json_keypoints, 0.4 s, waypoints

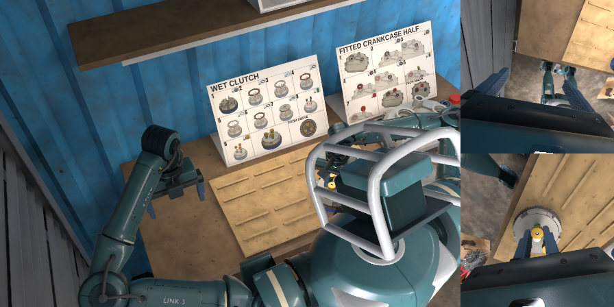R 380 -163 107, 0 -1 -100, 73 68 0, 24. L 336 319 337, 0 -1 -100, 0 -100 1, 110. Base. Camera -271 389 1126, 65 -23 -73, -39 -92 -6
{"right": {"points": [380.4, -162.1, 226.8, 364.4, -177.7, 106.9, 396.3, -147.8, 106.8]}, "left": {"points": [336.0, 320.4, 457.4, 336.5, 254.5, 337.9, 336.4, 384.5, 336.9]}, "base": [0.0, 0.0, 0.000]}

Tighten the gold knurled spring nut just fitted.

{"right": {"points": [380.3, -161.7, 226.8, 362.0, -162.0, 106.9, 397.7, -163.3, 106.7]}, "left": {"points": [336.1, 318.8, 457.9, 336.3, 253.7, 337.9, 336.2, 383.7, 337.8]}, "base": [-0.8, -0.1, 0.000]}
